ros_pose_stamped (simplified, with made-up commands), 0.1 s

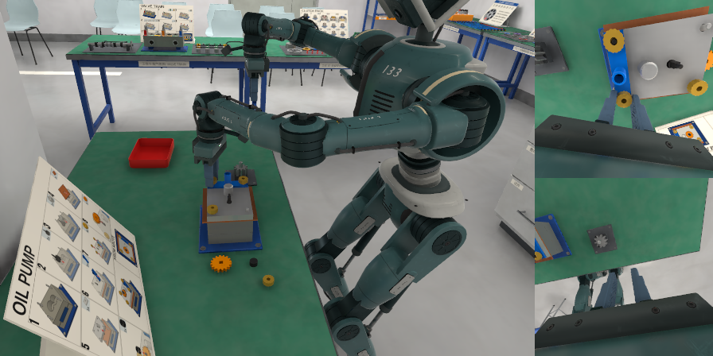R 392 -277 260, 0 0 -100, 0 -100 0, 26. L 531 -10 118, 1 0 -100, 38 93 1, 25. Base. Camera 526 830 638, -15 -84 -52, -99 14 4
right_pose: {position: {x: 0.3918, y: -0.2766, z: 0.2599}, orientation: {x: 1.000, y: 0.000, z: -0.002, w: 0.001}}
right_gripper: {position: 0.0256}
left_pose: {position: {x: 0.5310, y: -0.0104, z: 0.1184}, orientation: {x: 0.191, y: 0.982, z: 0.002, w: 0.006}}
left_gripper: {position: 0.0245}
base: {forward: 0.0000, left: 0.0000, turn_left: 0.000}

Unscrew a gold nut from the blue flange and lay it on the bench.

right_pose: {position: {x: 0.3919, y: -0.2768, z: 0.2596}, orientation: {x: 1.000, y: 0.000, z: -0.002, w: 0.000}}
left_pose: {position: {x: 0.5309, y: -0.0110, z: 0.1185}, orientation: {x: 0.163, y: 0.987, z: 0.000, w: 0.005}}
left_gripper: {position: 0.0000}
base: {forward: -0.0002, left: -0.0001, turn_left: 0.000}
